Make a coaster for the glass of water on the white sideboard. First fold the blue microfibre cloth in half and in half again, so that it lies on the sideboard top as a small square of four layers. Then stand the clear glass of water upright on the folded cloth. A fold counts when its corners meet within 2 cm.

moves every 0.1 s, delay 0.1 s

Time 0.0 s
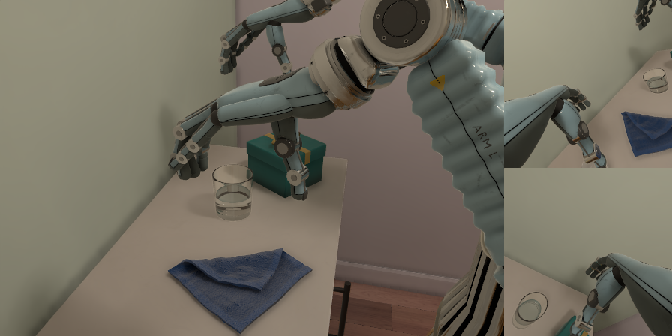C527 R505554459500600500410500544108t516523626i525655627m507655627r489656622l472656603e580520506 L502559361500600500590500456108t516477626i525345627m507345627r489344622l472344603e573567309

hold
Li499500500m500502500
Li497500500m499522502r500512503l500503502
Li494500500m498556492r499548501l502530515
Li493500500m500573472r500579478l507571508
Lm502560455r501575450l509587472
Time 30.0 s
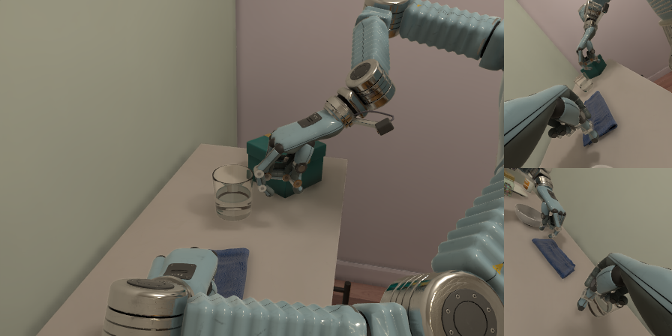C527 R519601427499600499403499477015t517561627i516615627m507570581r491563572l480561562e576533507 L488613362501599512493512401015t517439627i516385627m507430582r491437572l480440563e551583330

hold
hold
hold
R496500498501500499500
R490500495501500498500
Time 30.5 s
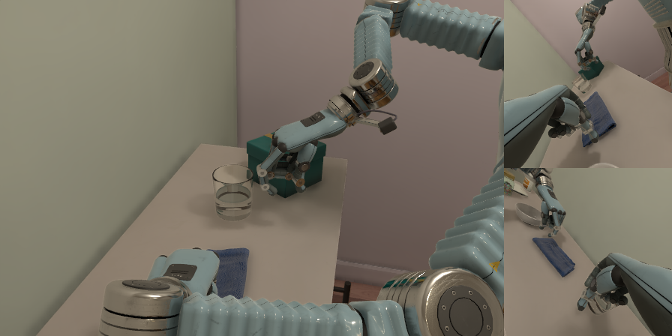C527 R519601427500600500403500477015t517561627i516615627m507570581r491563572l480561562e576533507 L488614362501599512492512401015t517439627i516385627m507430582r491437572l480440563e551583330

R482501490501499497500
R474502486501498497500
R466502482501498496500
R460502480501498495500
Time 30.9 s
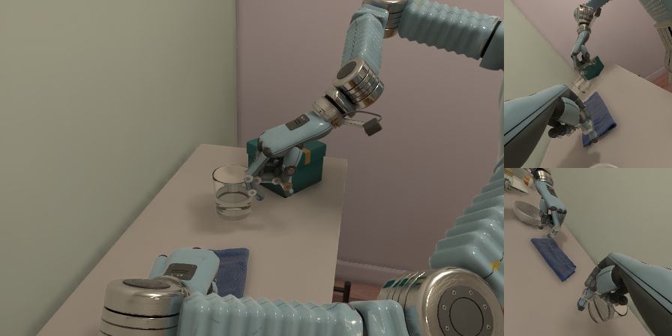C527 R510602422505600502403505475015t517561627i516615627m507570581r491563572l480561562e571532497 L488613362501599512492512401015t517439627i516385627m507430582r491437572l480440563e551583330

R458503478501497495500
R458504478501497495500 L501499500
R460509479502498495500
R462513480502498496500
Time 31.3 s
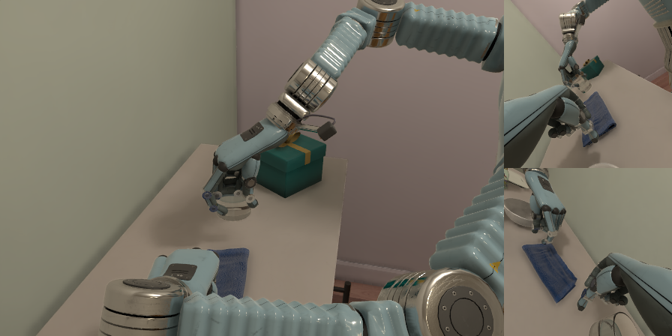C527 R494603413513599504405514472015t517561627i516615627m507570581r491563572l480561562e566534483 L488613362501599512492512401015t517439627i516385627m507430582r491437572l480440563e551583330

R469516484501498497500
R476517488501498497500
R484514492
R490510495500499500500
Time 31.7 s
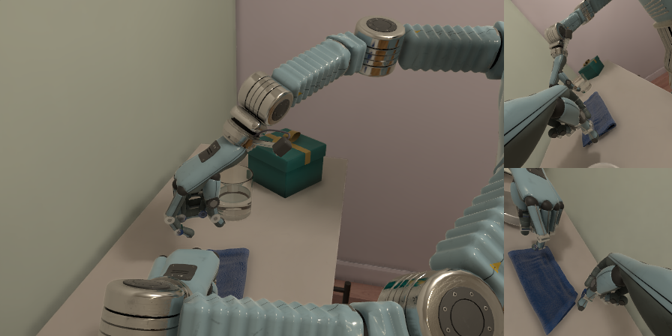C527 R481610406521598507408522469015t517561627i516615627m507570581r491563572l480561562e563545463 L488613362501599512492512401015t517439627i516385627m507430582r491437572l480440563e551583330

hold
R499502500
hold
hold
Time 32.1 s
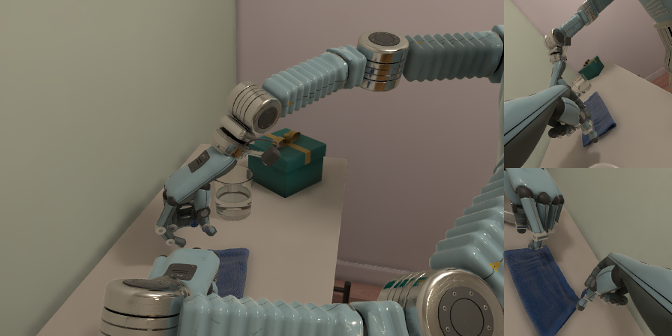C527 R478612405521597507408522468015t517561627i516615627m507570581r491563572l480561562e564549458 L488613362501599512492512401015t517439627i516385627m507430582r491437572l480440563e551583330

R501505500
R502512500
R503517499
R504519499
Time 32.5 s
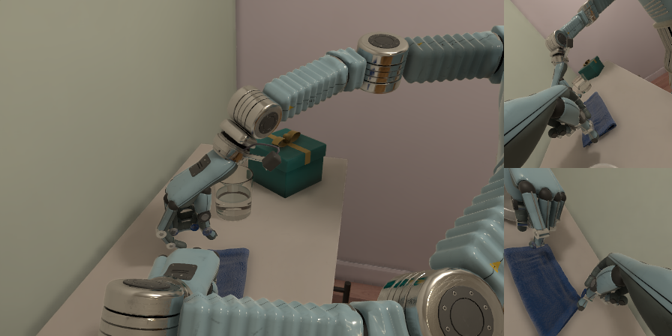C527 R478615405521598507408522468015t517561627i516615627m507570581r491563572l480561562e564550458 L488613362501599512492512401015t517439627i516385627m507430582r491437572l480440563e551583330

R506513500
R508506503
R509501504
R510499504
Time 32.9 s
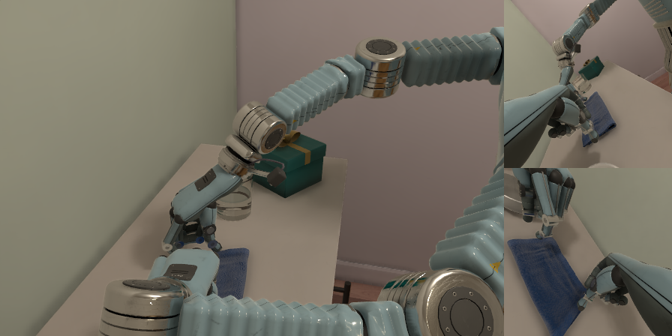C527 R481621405521598507408522468015t517561627i516615627m507570581r491563572l480561562e564552462 L488613362501599512492512401015t517439627i516385627m507430582r491437572l480440563e551583330

R510499504
R509499504
R505498503
R501495502
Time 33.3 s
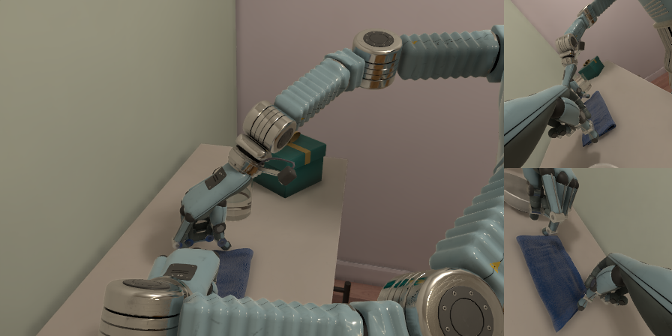C527 R485621406521598507408522468015t517561627i516615627m507570581r491563572l480561562e563550466 L488613362501599512492512401015t517439627i516385627m507430582r491437572l480440563e551583330

R499487503
R499479505
R500478506
R501481505
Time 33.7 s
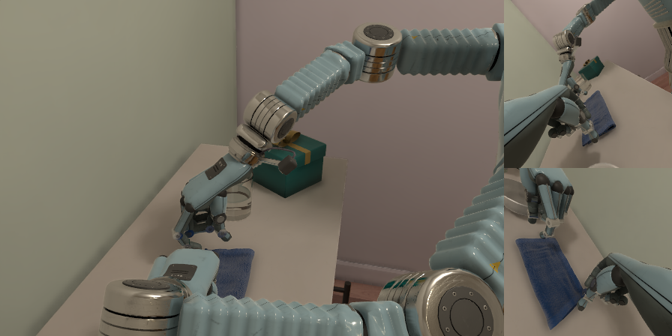C527 R485615408521598507408522468015t517561627i516615627m507570581r491563572l480561562e563545469 L488613362501599512492512401015t517439627i516385627m507430582r491437572l480440563e551583330

R500488503
hold
hold
R505497502500501501500 L501499503
